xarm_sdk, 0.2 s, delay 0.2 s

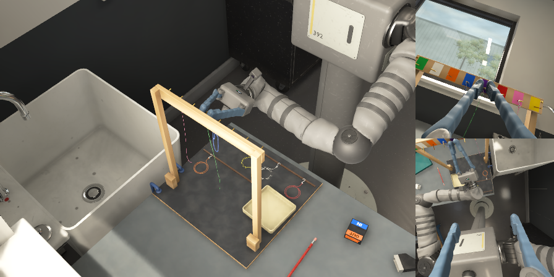R 316 -125 1396, 0 0 -100, 0 -100 0, 124. L 599 -44 1192, 89 12 45, 4 -98 19, 7. Camera 1148 590 2097, -41 -49 -77, -69 72 -8
right.set_servo_cartesian([316.4, -125.5, 1396.0, -179.9, 0.0, -0.1])
right.set_gripper_position(850)
left.set_servo_cartesian([598.6, -44.4, 1192.2, 22.7, -61.0, 162.3])
left.set_gripper_position(50)

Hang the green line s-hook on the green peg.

left.set_servo_cartesian([585.9, -44.6, 1195.1, 22.8, -61.0, 162.2])
left.set_gripper_position(38)
